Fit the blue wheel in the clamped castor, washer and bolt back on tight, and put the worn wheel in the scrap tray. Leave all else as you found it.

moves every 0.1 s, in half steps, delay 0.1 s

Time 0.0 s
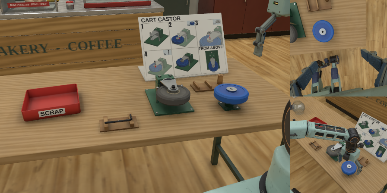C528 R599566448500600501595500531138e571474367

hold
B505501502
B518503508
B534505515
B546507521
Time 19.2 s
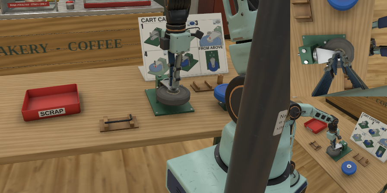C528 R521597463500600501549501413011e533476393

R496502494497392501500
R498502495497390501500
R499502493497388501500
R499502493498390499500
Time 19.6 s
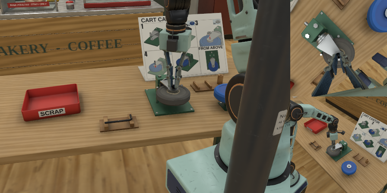C528 R521597464500600501597500475011e537475394

R499502493496392498500
R499504493496390498500
R500504494496390500500
R500504494497390501500
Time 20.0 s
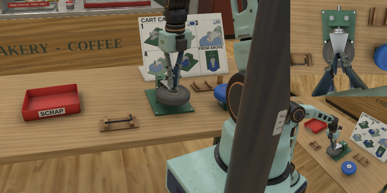C528 R520596464500600501585499552011e541475395

R500504494497392501500
R500504494498392499500
R500504494498390499500
R502504494498390499500
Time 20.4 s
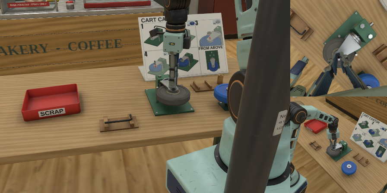C528 R520596463500600501521499598011e545476396

R502504496497390501500
R502504496497392501500
R502504496498390499500
R500504496498398499500
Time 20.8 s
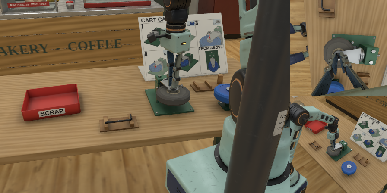C528 R520596463499600500444499583011e549476397

R499504497498436499500
R499504497499476502500
R499504497499494502500
hold
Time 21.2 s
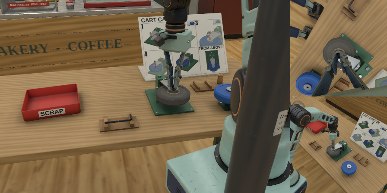C528 R521596463500600500412500547011e551476398

hold
R499504497498500499514
R499504497498500499512
hold
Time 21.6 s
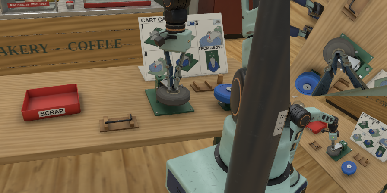C528 R520596463500600500412500547016e551476398

hold
R502500501500508500500
R502500501500544500500
R500500500502584501500
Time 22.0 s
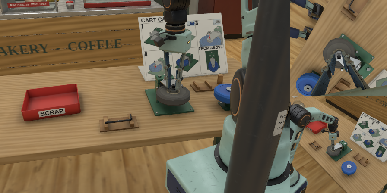C528 R521597463500600500415500552023e551477398

R498500499502604501500
R500500500501606498500
R502500501499606497500
R499498502500608500500
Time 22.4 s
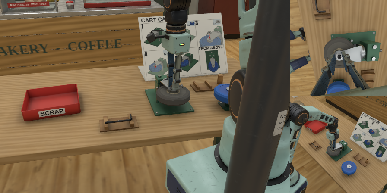C528 R521597463500600500474500597023e547476397

R499498502500610500500
R500500500500608500500
R500500500501608498500
R500500500501608498500
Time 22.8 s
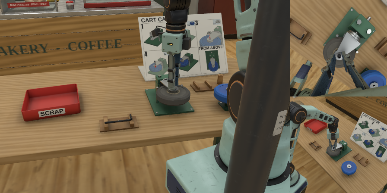C528 R521597463500600500552500585023e543476396

R500500500500606500500
R502500501500606500500
R500500500501606498500
R500500500501608498500
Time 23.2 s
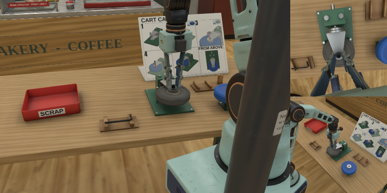C528 R521597463500600500598500522023e540475395

R500500500500608500500
R500500500502608501500
R500500500503608499500
R500500500501608498500
